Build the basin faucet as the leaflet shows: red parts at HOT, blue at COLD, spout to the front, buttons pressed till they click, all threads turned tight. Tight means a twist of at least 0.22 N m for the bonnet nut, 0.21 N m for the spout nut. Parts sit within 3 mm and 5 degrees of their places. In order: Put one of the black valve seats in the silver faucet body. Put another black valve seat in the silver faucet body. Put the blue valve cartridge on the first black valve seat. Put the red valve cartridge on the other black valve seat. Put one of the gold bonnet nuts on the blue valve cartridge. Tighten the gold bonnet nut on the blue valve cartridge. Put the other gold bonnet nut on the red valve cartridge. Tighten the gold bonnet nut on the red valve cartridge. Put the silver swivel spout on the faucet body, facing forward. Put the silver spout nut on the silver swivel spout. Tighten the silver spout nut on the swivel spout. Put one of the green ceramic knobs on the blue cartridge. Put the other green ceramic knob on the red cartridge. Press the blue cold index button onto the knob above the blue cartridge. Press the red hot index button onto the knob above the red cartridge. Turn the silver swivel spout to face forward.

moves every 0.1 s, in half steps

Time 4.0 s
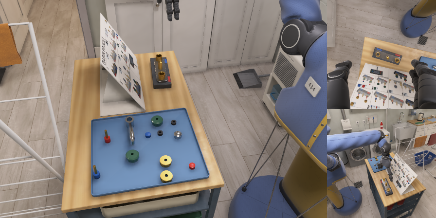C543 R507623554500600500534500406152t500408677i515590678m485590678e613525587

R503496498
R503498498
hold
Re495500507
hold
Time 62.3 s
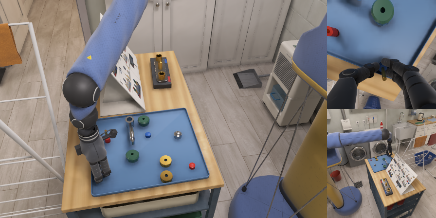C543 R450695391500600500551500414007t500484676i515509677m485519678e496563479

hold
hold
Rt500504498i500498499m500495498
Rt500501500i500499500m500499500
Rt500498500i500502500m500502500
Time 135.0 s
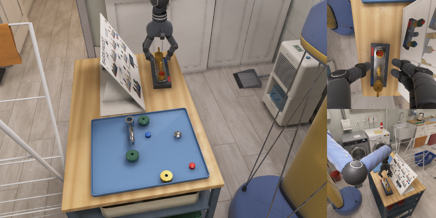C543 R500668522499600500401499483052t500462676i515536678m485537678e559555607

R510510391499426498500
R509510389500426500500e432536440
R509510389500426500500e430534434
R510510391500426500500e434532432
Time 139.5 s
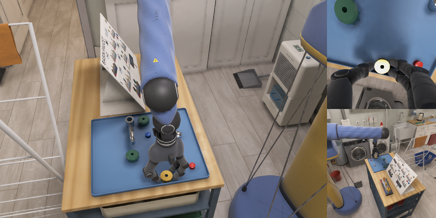C543 R507696388500600500593500538036t500469676i515528678m485528678e497559482

Rt500504500i500499500m500495500
Rt500499500m500500501
Rt500504499i500496499m500498499
Rt500508498i500493498m500494498
hold
Rt500508498i500493498m500493498
Ri500492498
Rt500508498
hold
Rt500509497
Rm500493498
hold
R503492501t500509497i500492498
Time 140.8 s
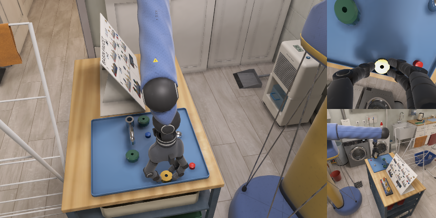C543 R507696388500600500593500538031t500472676i515526678m485526678e497559482

R503484501m500492498
R501474502t500510497i500491498
R502464508
R501460527500496500500t500511497
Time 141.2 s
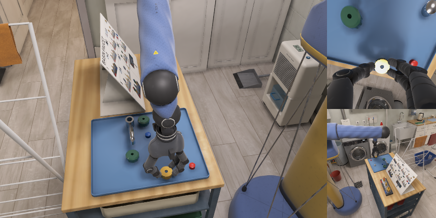C543 R507690390500600500592500538031t500472676i515526678m485526678e496556484

R500464553500486500500i500490497m500491498e496468553
R499470576500476500500e497464568
R498472591500468500500
R499474597502464499500
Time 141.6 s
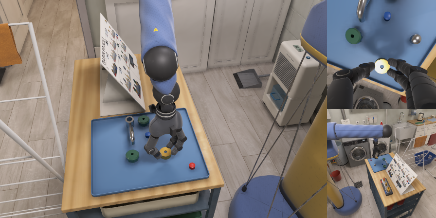C543 R506684408500600500583500556031t500472676i515526678m485526678e496548499

R498476598502462499500
R499478595502462499500e511468593
R498478598502462499500e515468592
R498476598502462499500e518472598
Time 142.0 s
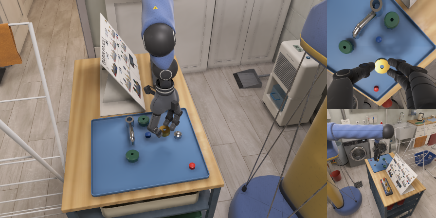C543 R505680429500600500563500578031t500472676i515525678m485526678e498541520

R499476599500462500500e526474598
R500478598500464500500e530472598
R499478599502464499500
R498478598502462499500
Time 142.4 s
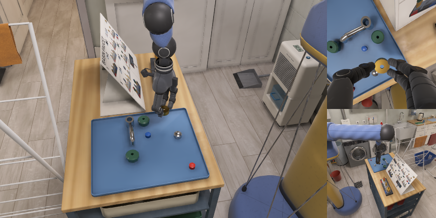C543 R505675452500600500539500592031t500472676i515525678m485526678e505535541

R497478596502462499500e546502602
R498478598502462499500e555514609
R499478599502462499500e558506603
R499478599500462500500e562492598
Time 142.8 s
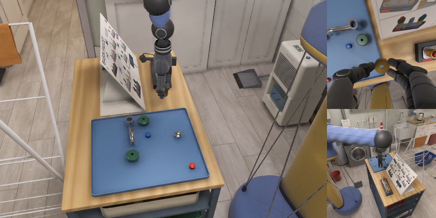C543 R504671474500600500510500599031t500472676i515525678m485526678e517535565

R498478598500464500500e564490588
R499476595503464501500e564492585
R499476597503462501500
R498478598502462499500e580518588
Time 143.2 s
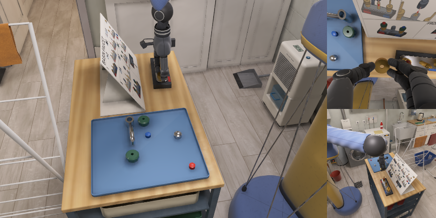C543 R503667495500600500481500598031t500472676i515525678m485526678e532533584

R498480598502464499500e585526585
R499478592500464500500e577510571
R499478579501462502500
R499484563503466501500
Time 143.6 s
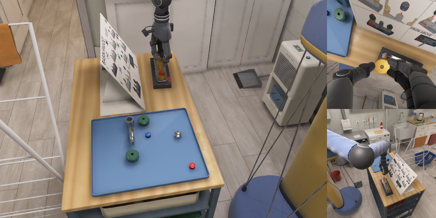C543 R502663513500600499458501591031t500472676i515525678m485526678e549536601

R500490541502474499500
R500494521502484499500
R502506508
R503512501
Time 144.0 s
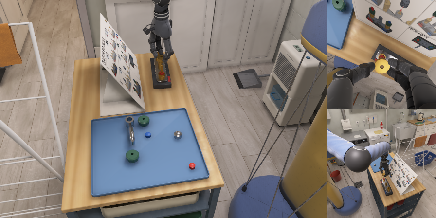C543 R502664520501600500446500584031t500472676i515525678m485526678e554537604

R502510499501500502500
R502506499
R503502498
hold
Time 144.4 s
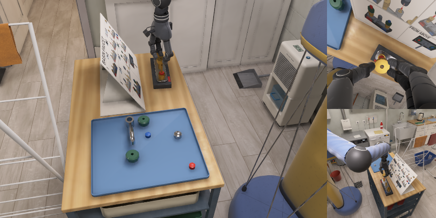C543 R502666520500600500446500584031t500472676i515525678m485526678e553537604

R503498498
hold
hold
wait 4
R503502498
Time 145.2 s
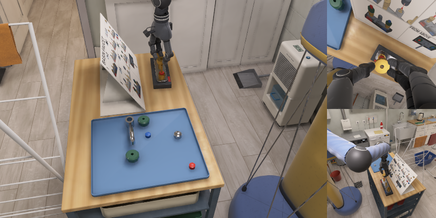C543 R502666520500600500446500584031t500472676i515525678m485526678e553537604

R503510498
R503512498
R503508498
R503508498
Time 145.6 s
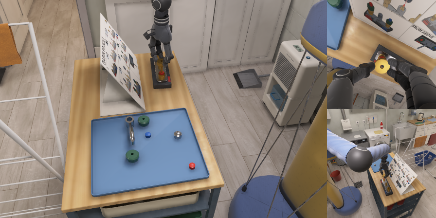C543 R502669520500600500446500584031t500472676i515525678m485526678e552538603

R503512498
R503520501
R503526501
R503530498
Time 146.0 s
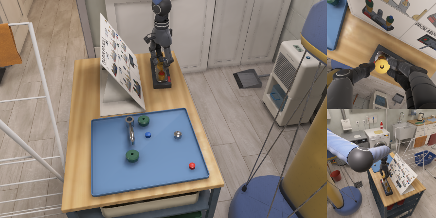C543 R502674520500600500446500584031t500472676i515525678m485526678e551539602

R503532498
R503532498e491506496
R503528498e493506495
R502514499e496504498
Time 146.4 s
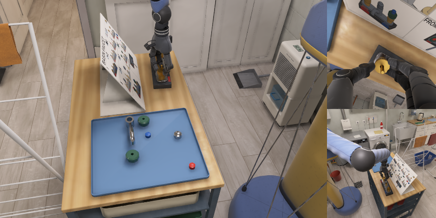C543 R502682519500600500446500584031t500472676i515525678m485526678e548541600

hold
hold
hold
R503496498500520500500t500509497i500492498m500491497
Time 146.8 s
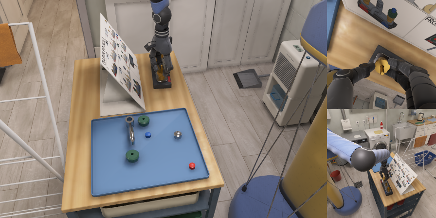C543 R502682520500600500446500584031t500472676i515525678m485526678e548541600

R502496496500542500500t500508498i500493498m500493497
R501496497498566501500t500507498i500494498
R501496497498584501500t500506498m500494498e505502504
R503496498500590500500m500493498
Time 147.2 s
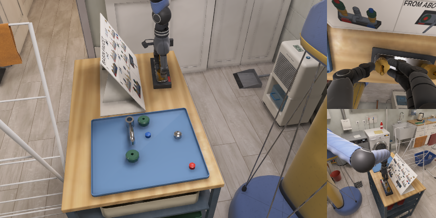C543 R502682520500600500490500599031t500472676i515526678m485526678e549542600

R501496497500594500500t500508498i500493498m500493498
R501498497500594500500i500492498m500492498
R502496496500592500500t500509498i500491498m500491498e500504500
R502496496500592500500
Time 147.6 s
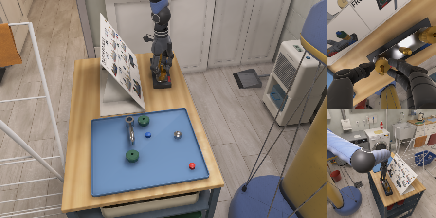C543 R502683520500600500557500582031t500472676i515526678m485526678e549543600

R501496497501594502500m500492498
R502496499501594502500t500506498i500493498m500493498e504506502
R503498498500592500500t500505498i500494498m500494498
R502498496498592501500m500495498e503504501
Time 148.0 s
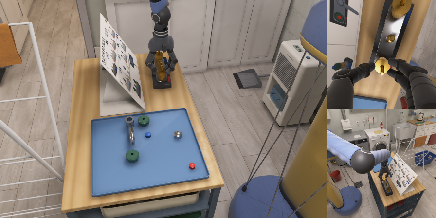C543 R502682520500600500595500532031t500472677i515526678m485526678e549544601

R502496499498592501500t500505499i500495499m500496499
R502496499500594500500t500507498i500493498m500495499
R503498498500594500500t500510497i500491497m500493498e499502498
R501496497500594500500t500509497i500491498
